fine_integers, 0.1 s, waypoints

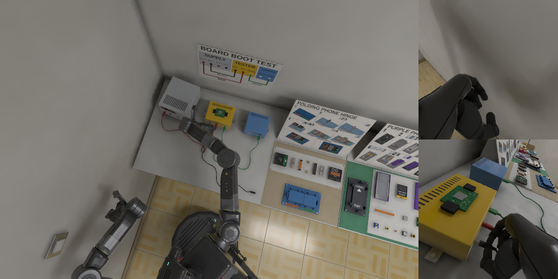R 525 -564 31, 16 -28 -95, -87 -49 0, 0, tips 17 35 106, 19 55 107, 7 45 63, -10 44 56, -22 42 51. L 525 97 178, 50 1 -87, 1 -100 -1, 14, tips 17 -26 107, 17 -67 108, 7 -43 74, -10 -40 66, -22 -39 60. Base. Camera 208 -244 1416, 18 -19 -97, -71 -71 0
52521,-56394,3088,25499,-14871,4206,0,1733,3527,10555,1880,5488,10715,668,4540,6267,-1049,4350,5571,-2197,4194,5073,52476,9658,17794,-30285,-68,-8104,1370,1725,-2639,10670,1718,-6707,10789,663,-4311,7401,-958,-3987,6568,-2157,-3938,5961,0,0,0

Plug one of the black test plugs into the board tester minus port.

52555,-56475,3128,25475,-14858,4277,0,2033,5422,9353,2281,3738,9363,668,4539,6276,-1066,4311,5525,-2138,4098,5165,52443,9662,17811,-30282,-104,-8070,1487,1716,-2584,10762,1736,-6729,10782,663,-4315,7415,-972,-4075,6517,-2141,-3947,5963,16,-12,-3
